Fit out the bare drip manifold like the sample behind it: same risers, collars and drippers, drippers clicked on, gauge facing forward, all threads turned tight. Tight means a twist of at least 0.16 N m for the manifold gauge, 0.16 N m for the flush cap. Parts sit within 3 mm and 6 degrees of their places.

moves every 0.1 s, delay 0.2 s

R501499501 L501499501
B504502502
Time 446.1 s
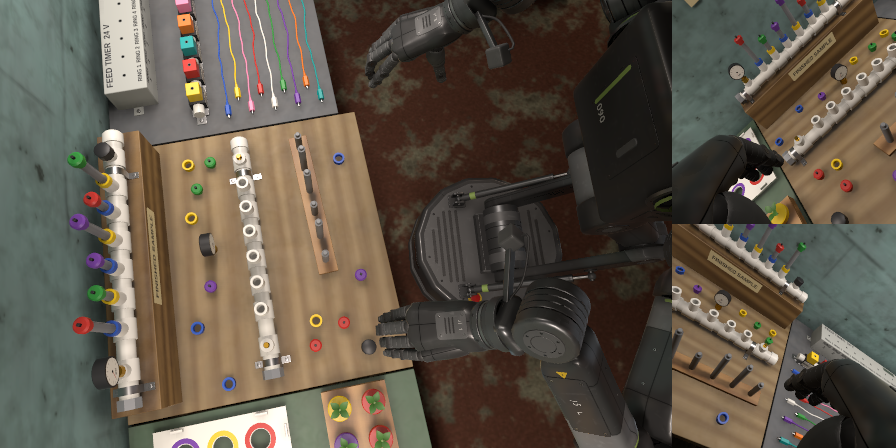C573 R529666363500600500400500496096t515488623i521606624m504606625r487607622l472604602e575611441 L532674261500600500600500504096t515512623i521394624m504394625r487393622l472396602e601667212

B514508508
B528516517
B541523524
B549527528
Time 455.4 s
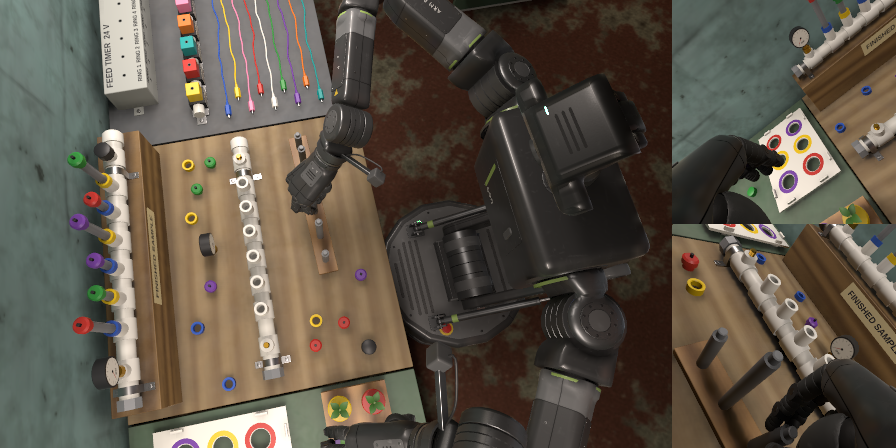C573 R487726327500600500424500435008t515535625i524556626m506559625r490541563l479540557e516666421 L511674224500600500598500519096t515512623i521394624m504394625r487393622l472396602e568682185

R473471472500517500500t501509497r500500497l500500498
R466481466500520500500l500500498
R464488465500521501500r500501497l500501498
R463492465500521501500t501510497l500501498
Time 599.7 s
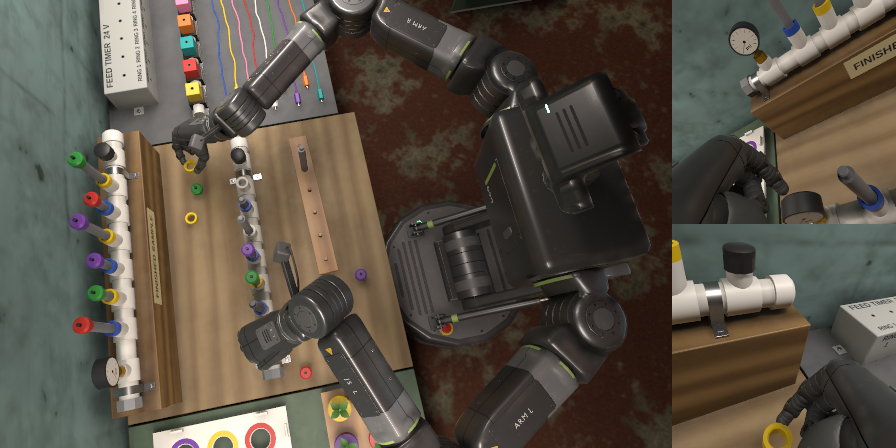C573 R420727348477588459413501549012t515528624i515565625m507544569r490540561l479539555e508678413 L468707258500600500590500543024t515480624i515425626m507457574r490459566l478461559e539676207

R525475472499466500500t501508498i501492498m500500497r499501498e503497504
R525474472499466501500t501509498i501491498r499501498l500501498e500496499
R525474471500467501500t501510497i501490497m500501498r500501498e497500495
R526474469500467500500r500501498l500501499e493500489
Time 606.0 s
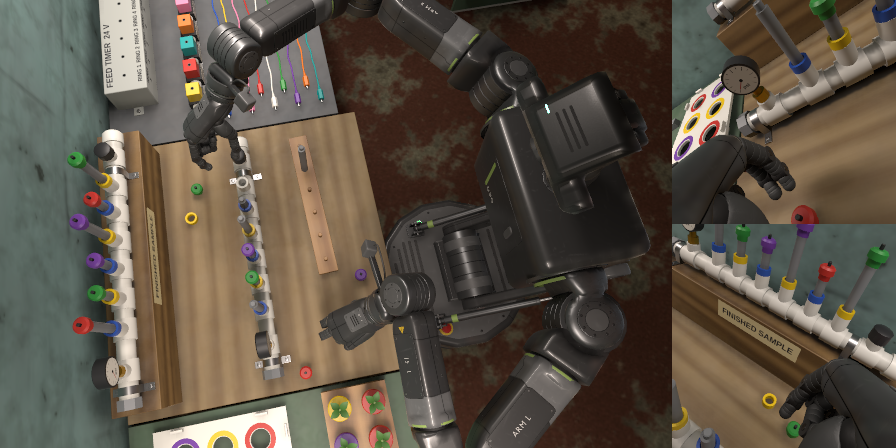C573 R441704344515594469408502462025t516519624i515575625m506544574r490541566l478539559e514673421 L504735265500600500590500544040t515481624i524426625m506425625r490459566l478461559e546690199

R484481549505511502500e508492507
R487484540504507502500e505493504
R491489530502504501500e502496502
R496494515
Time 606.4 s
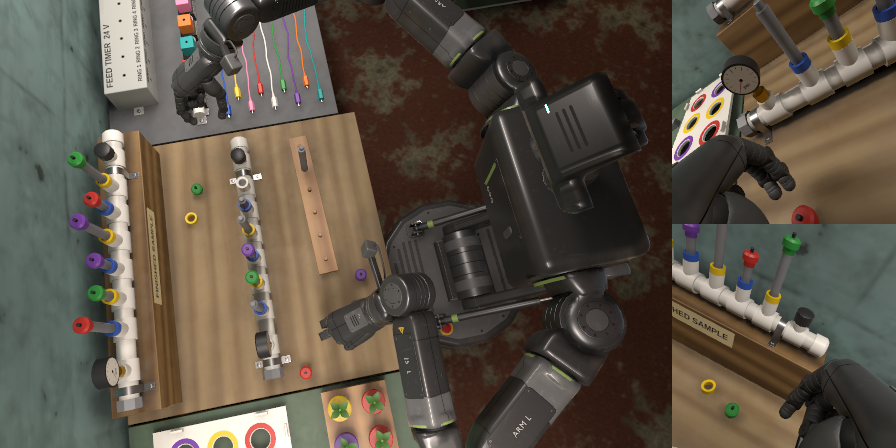C573 R434697365506596474402501478025t516519624i515575625m506544574r490541566l479539559e519670425 L504735265500600500590500543040t515481624i524426625m506425625r490459566l478461559e546690199

R499497505501501500500
R501498499
hold
hold
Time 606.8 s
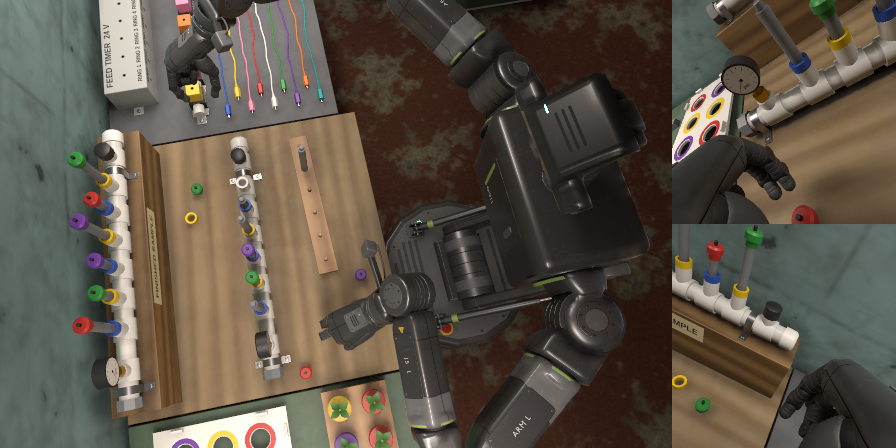C573 R431695373505597475402500482025t516519624i515575625m506544574r490541566l479539559e520669426 L504735265500600500590500543040t515481624i524426625m506425625r490459566l478461559e546691199

hold
hold
hold
R502498498
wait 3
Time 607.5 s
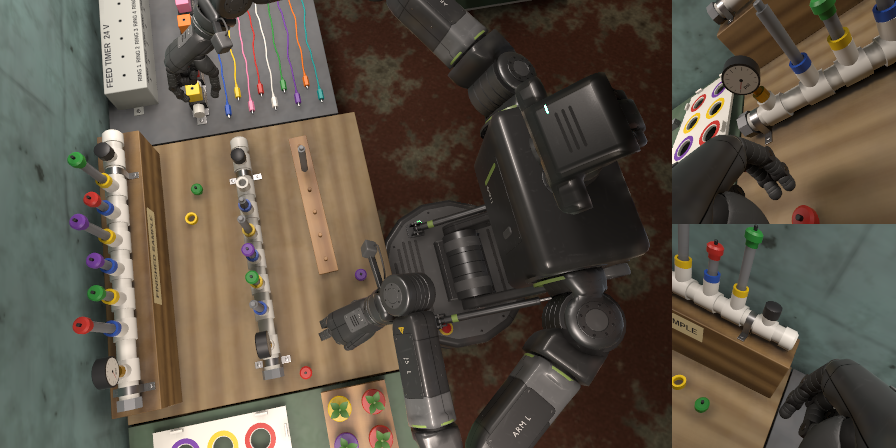C573 R432695373505597476402500482025t516519624i515575625m506544574r490541566l479539559e520669426 L504735265500600500590500543040t515481624i524426625m506425625r490459566l478461559e546690199

L501509499t500497500i500502500m500502500
L501518499t500495500
L501520499t501484497i499507499m500507498r500500498l500499498
L501512499t500497500i500503500m500504500r500500501l501500500
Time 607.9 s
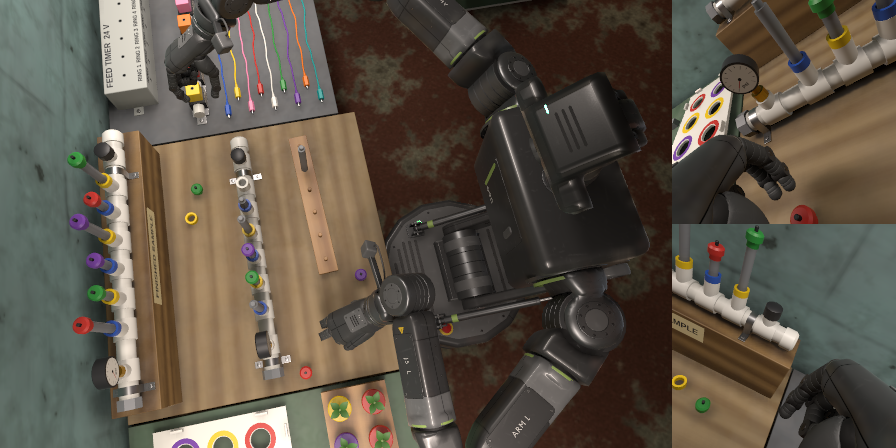C573 R432695372505597476402500482025t516519624i515575625m506544574r490541566l479539559e520669426 L504737265500600500590500543038t515479624i524427625m506426625r490459566l478461559e546691199

L501505499t500498501i500503501m500504501
Lt500501501i500502501m500503501r500500501
Lt500497500i500504500m500504500l500500501
Lt500496500i500506500m500505500
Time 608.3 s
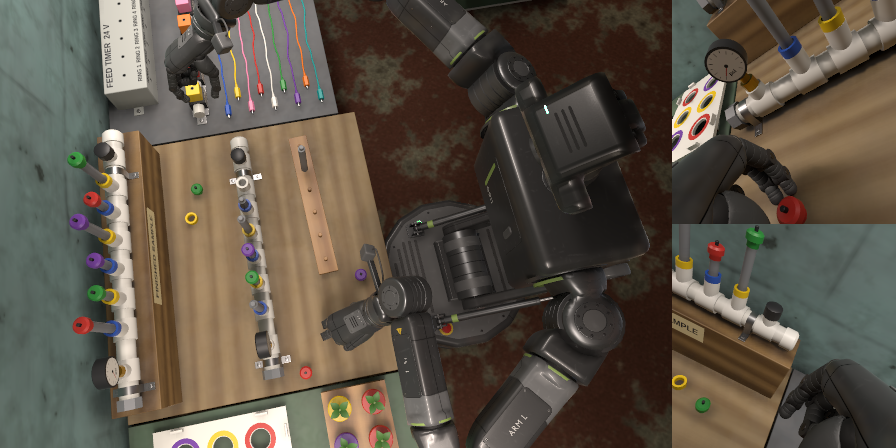C573 R432695372505597476402500482025t516519624i515575625m506544574r490541566l479539559e520669426 L504742265500600500590500543027t515473624i524431626m506431625r490459566l479461559e547694199

Lt500496500i500506500m500505500
Lt500498500i500502500m500501500
Lt502484495i499507497m500506497r500500498l500500498
L500494500t503471488i498513495m500512494r500500497
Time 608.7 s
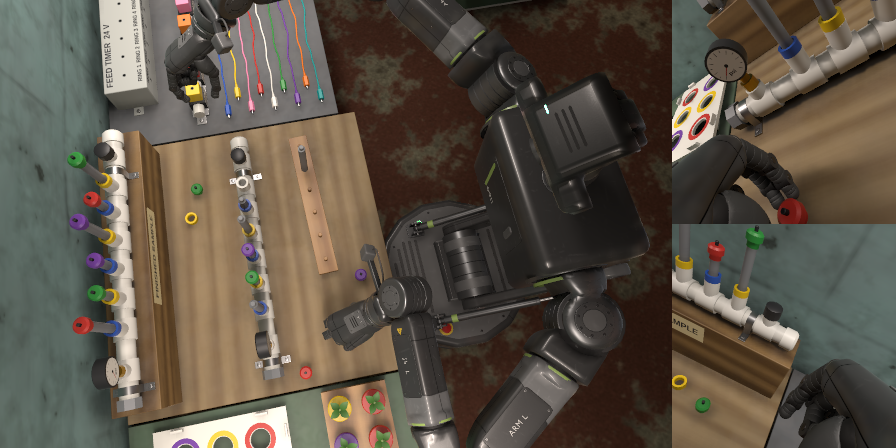C573 R432695372505597476402500482025t516519624i515575625m506544574r490541566l479539559e520669426 L504742265500600500590500543021t515471625i524436626m506436626r490459566l479461560e547694199

L499483502t504465483i497517493m499516492l501500497e496488502
L493470509500501500500t504467485r500500497l501499497
L484461519500503500500i497518493m499517492r500500497
R501499500 L476461528500504500500i498519493r500500497l500500498
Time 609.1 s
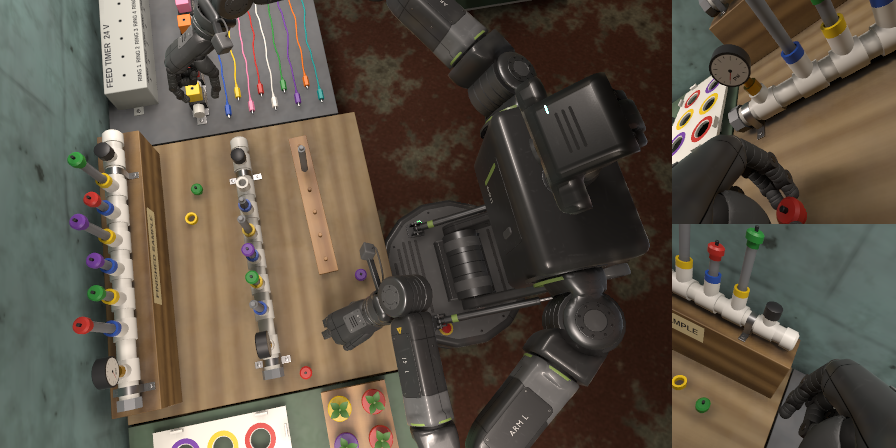C573 R432695372505597476402500482025t516519624i515575625m506544574r490541566l479539559e520669426 L503738265500600500590500543017t516468623i523436625m505436625r490459563l479461557e546693199

L471463534500504500500t503468485r500500497l500500498e470472531
L469467537500504500500e472466534
L468469537500504501500r500499497l500499498e475469535
L467470538500505501500
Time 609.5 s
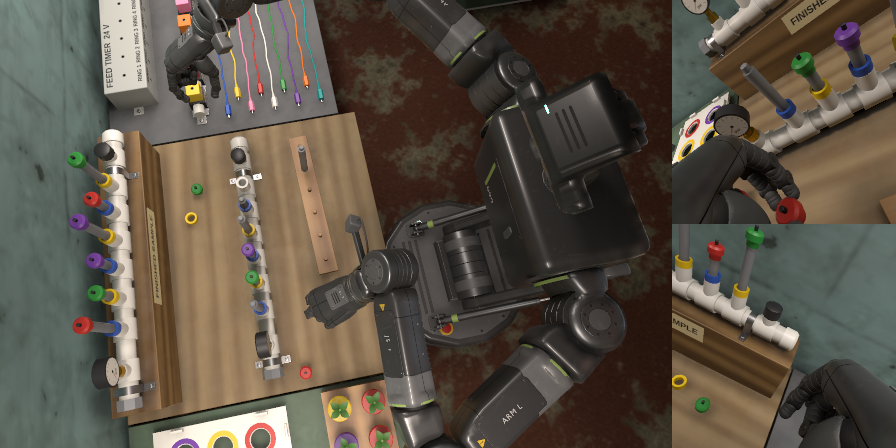C573 R432695372505597476402500482025t516519624i515575625m506544574r490541566l479539559e520669426 L494724276501600500592499539016t516467624i525437625m504436625r490460560l479460554e537685208

L467472537500505501500
L467471538501505500500m501517492r499499498l500499498
L467471538501505501500
L468471538500505501500
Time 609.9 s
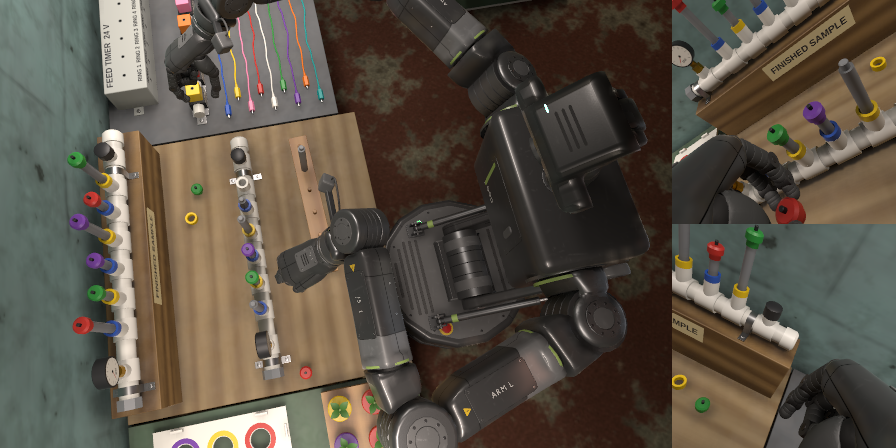C573 R432695373505597476402500482025t516519624i515575625m506544574r490541566l479539559e520669426 L481713291500600500594500533016t516467623i525437625m504436625r490459557l479459552e528675222

L468471538500505501500e488482544
L467472538500505501500
L467473538501504501500
L467480538500504501500e495486551
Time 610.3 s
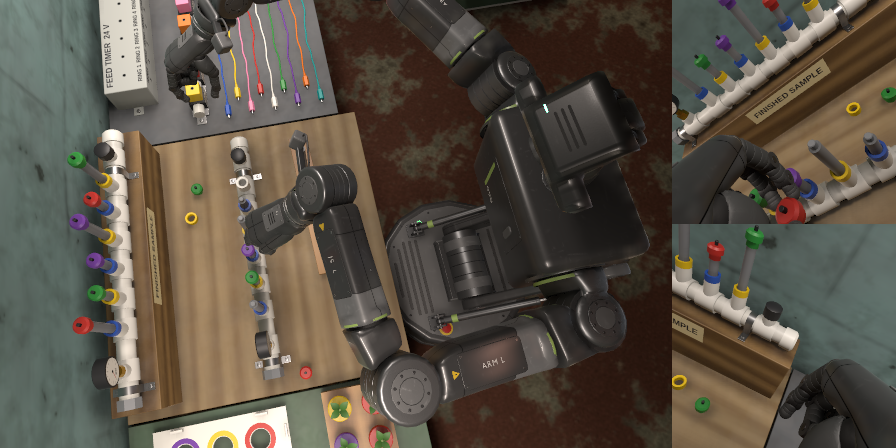C573 R432695373505597476402500482025t516519624i515575625m506544574r490541566l479539559e520669426 L468703306501600500596499527016t516467624i525437625m504436625r490458556l478459551e522669238

L468490537500504501500e498487551
L472507532500504501500e498498544
L479526523501503501500e496512530
L487537513501502501500e495520515
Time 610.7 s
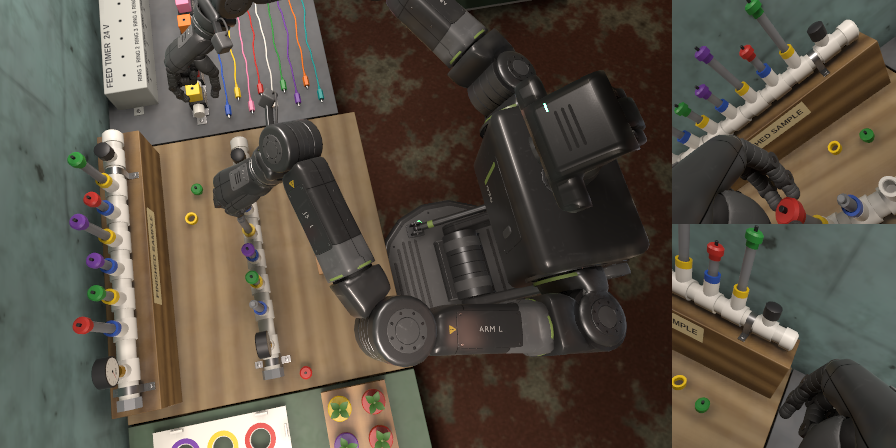C573 R432695373505597476402500482025t516519624i515575625m506544574r490541566l479539559e520669426 L455697321501600500598499522016t516467624i525437625m504436625r490458556l478459551e520663257

L494535504
L499524501500501501500
Lt502468485r500499500
hold
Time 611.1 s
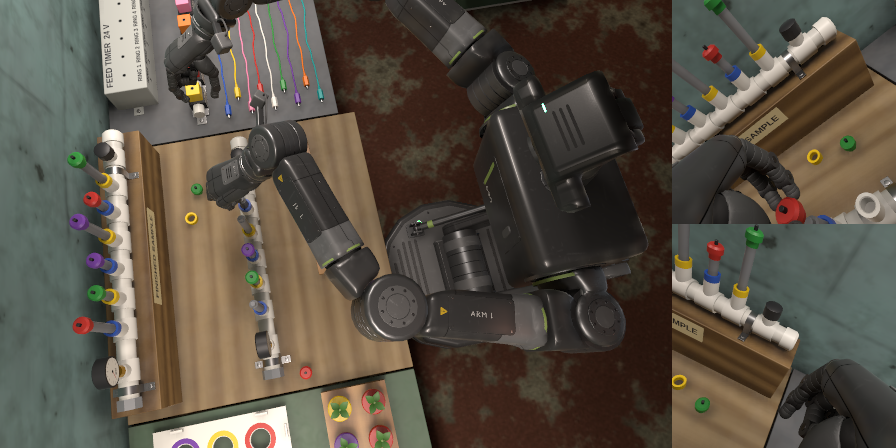C573 R431695372505597476402500482025t516519624i515575625m506544574r490541566l479539559e520669426 L450709326500600500598500519016t516467624i525437625m504436625r490458556l478459551e519668265

L502499499
hold
hold
L502500499
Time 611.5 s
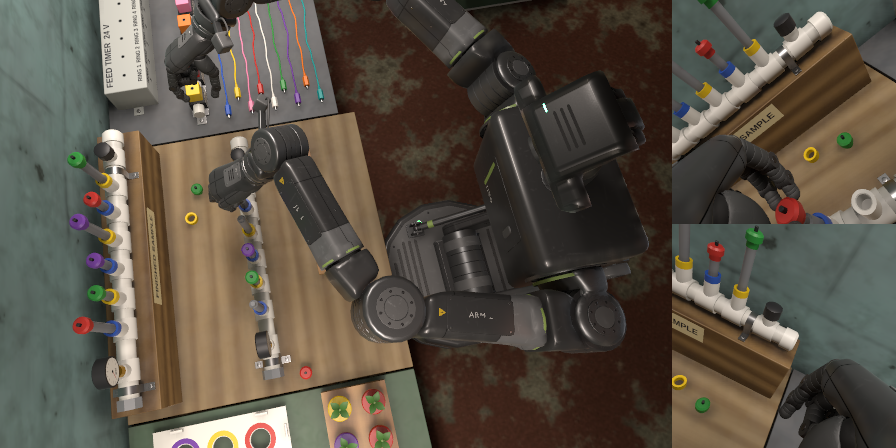C573 R432695373505597476402500482025t516519624i515575625m506544574r490541566l479539559e520669426 L450711326500600500598500519016t515467623i525437625m504436625r490457556l478459551e519670264

L503501500
L503503500
L502504499
L501505499
L501505499
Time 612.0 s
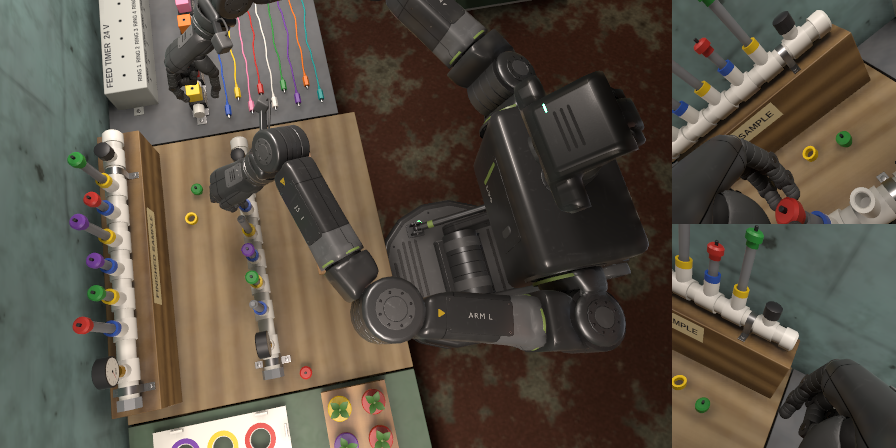C573 R432695373505597476402500482025t516519624i515575625m506544574r490541566l479539559e520669426 L451712327500600500598500519016t515467623i525437625m504436625r490457556l478459551e519670264

L501505499
L501505499
L501505499
L502506499i496519493m501518492
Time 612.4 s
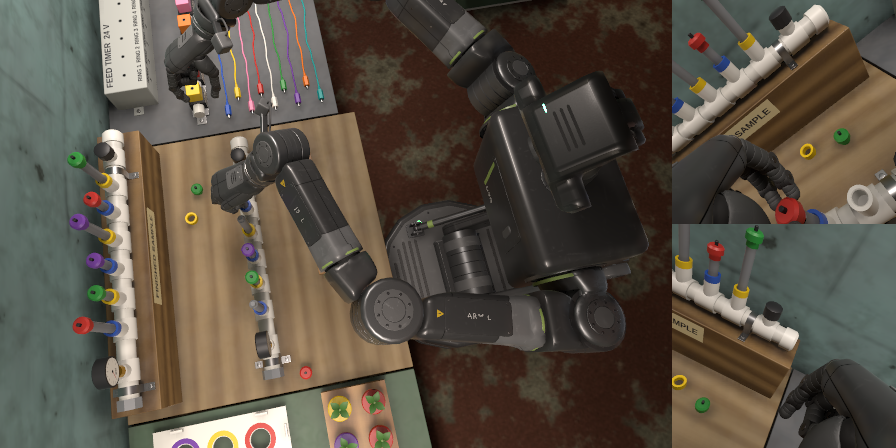C573 R432695373505597476402500482025t516519624i515575625m506544574r490541566l479539559e520669426 L451715327500600500598500519016t515467623i525437625m504436625r490457556l478459551e518672264

L502508499
L501510499
L501512499
L501514499
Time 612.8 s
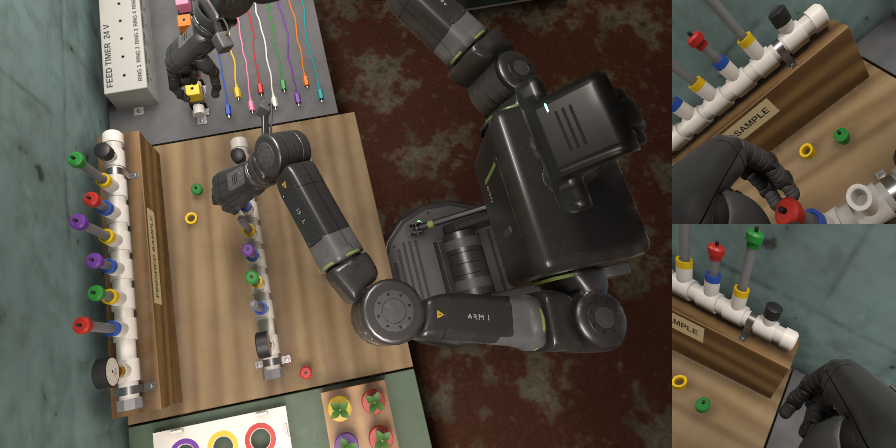C573 R432695373505597476402500482025t516519624i515575625m506544574r490541566l479539559e520669426 L451715327499600500598501519016t514468623i524437625m504436625r490457556l478459551e518672263

L501517499t505467485i497516494m501516493
L500499499500500499500
L500495499
Lt502473488m500518492
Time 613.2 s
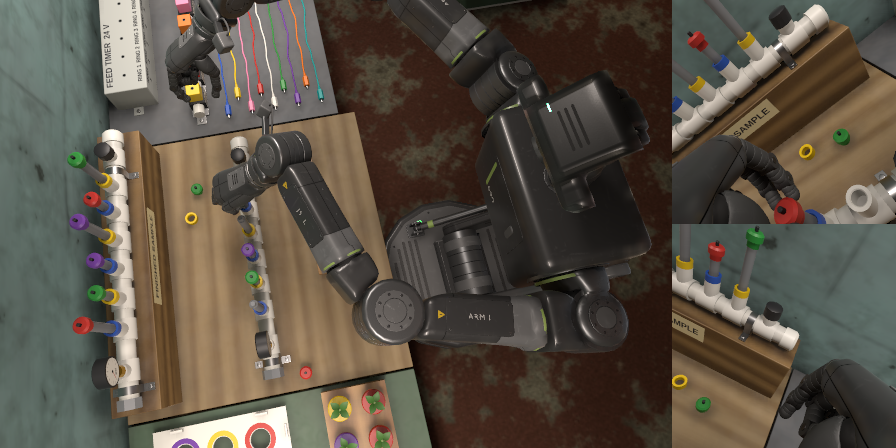C573 R432695373505597476402500482025t516519624i515575625m506544574r490541566l479539559e519669426 L451716327499600500598501519016t515468624i524439625m505436625r490457556l478459551e518673263

hold
hold
Lt501474487m498520490
L502499500t500482492i499507497m498513494
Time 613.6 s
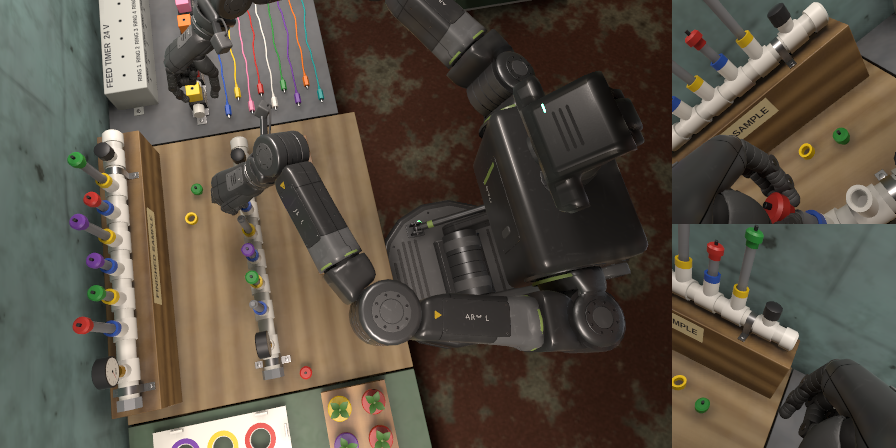C573 R432695372505597476402500482025t516519624i515575625m506544574r490541566l479539559e520669426 L450716326500600500598500519007t517462622i523443623m508437625r490457556l478459551e518673263

L502498500t500496499i500502500m499503499
L502497499t501500500i500499500m499500500
Lt501501500i500498500m500499500
Lt501501500i499497500m500499500
